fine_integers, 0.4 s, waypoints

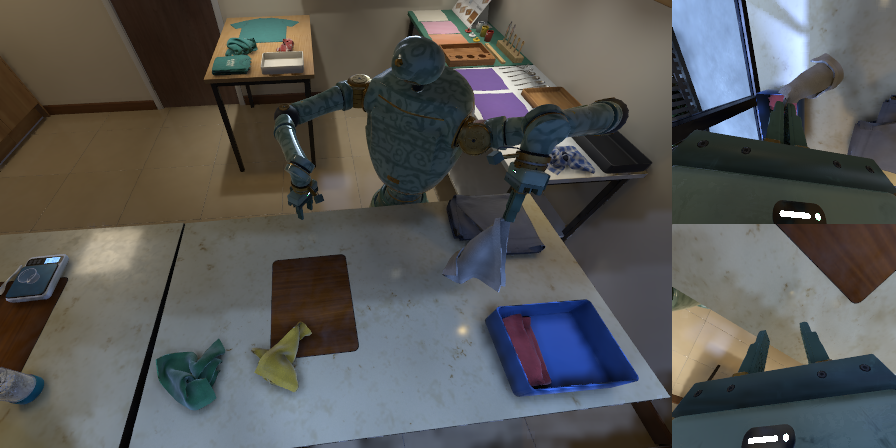R 564 -135 148, 0 0 -100, 100 9 0, 44. L 422 435 414, 44 19 -88, -80 -35 -48, 4. Base. Camera 1045 393 981, -48 -38 -79, -62 79 -1
56357,-13452,14800,21180,23142,3,4391,42238,43523,41367,-22618,14801,-3837,375,0,0,0

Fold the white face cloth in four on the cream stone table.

56368,-13456,14794,21161,23136,26,4391,41878,44293,41046,-22713,14573,-3820,166,-4,0,2
